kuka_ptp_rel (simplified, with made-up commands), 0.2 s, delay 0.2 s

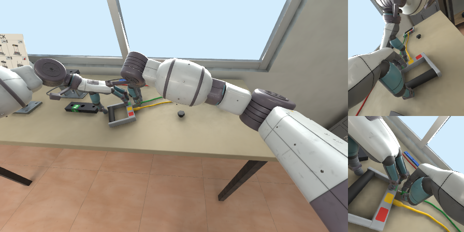R joints 108 15 -74 96 42 -83 58, 784 167 29, 1 0 -100, 95 30 1, 7, tips 22 43 153, 32 70 155, 6 73 154. L joints 113 67 -82 100 118 -49 -49, 740 270 34, 10 -18 -98, -35 91 -20, 85, tips 21 -6 153, 30 -111 154, 6 -111 153. Torso joints 288. Base. Camera 253 -3 441, 71 -2 -70, -3 -100 0

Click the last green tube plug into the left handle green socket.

R: PTP_REL {A1 0.37, A2 0.08, A3 -0.40, A4 -0.01, A5 0.29, A6 0.22, A7 0.26}
R: GRIP(0.0)
L: GRIP(83.7)
